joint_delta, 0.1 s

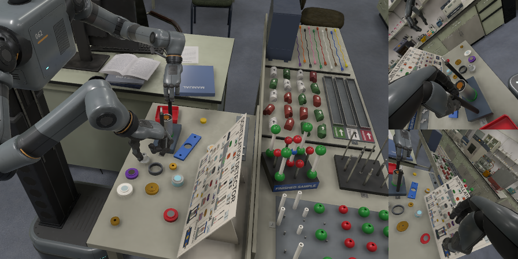R joints 17 51 5 116 70 -88 -11, 545 -313 317, 0 -1 -100, 77 64 0, 44, tips 16 16 123, 26 77 124, 6 77 125, -13 41 66. L joints 19 49 -26 118 76 -75 -35, 483 136 178, 0 -1 -100, -17 99 -1, 6, tips 17 -34 123, 25 -59 124, 6 -54 124, -13 -42 57. Torso joints 754. Base. Camera 769 -923 958, -13 74 -66, 98 18 2

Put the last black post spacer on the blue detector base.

R500500500500500500500501t500500500i500499500m500500500r500500500 L500500500499500500500501t500501500i500499500m500499500r500500499 B500500500
